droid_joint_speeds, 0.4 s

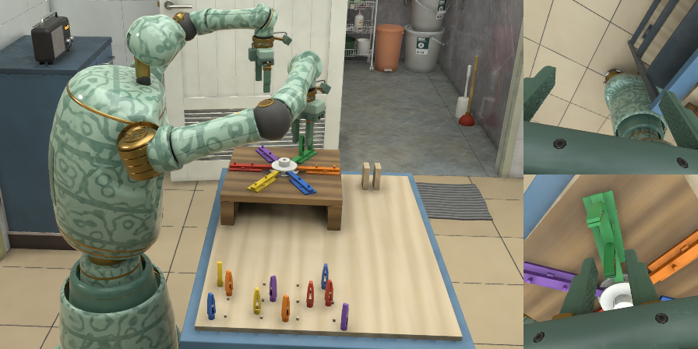R joints 123 17 -91 81 -115 119 -19, 560 -61 163, 0 0 -100, 68 -73 0, 30. L joints 145 50 -111 94 157 -123 84, 526 298 216, -1 0 -100, 0 -100 0, 110. Torso joints 184. Base. Camera 98 -1628 864, 19 87 -44, 98 -21 1

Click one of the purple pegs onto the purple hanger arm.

[0.14, -0.02, -0.01, -0.08, 0.06, 0.11, -0.11, 0.73, 0.00, 0.00, 0.00, 0.00, 0.00, 0.00, 0.00, 0.00, 0.000, 0.000, 0.000, 0.000]
